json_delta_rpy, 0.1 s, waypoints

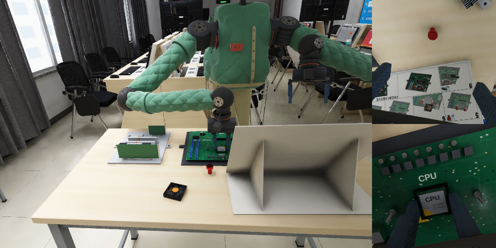R 648 -200 835, 0 0 -100, -11 -99 0, 40. L 628 134 1009, 39 -8 -92, 46 88 12, 110. Base. Camera 1452 -335 1325, -90 -1 -43, 2 100 -5

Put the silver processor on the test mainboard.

{"right": {"position": {"x": -10.5, "y": -29.8, "z": 40.0}, "rotation": {"roll": -0.1, "pitch": -6.2, "yaw": 0.0}}, "left": {"position": {"x": 0.1, "y": -0.4, "z": -0.2}}, "base": {"forward": 0.1, "left": 0.0, "turn_left": 0.0}}
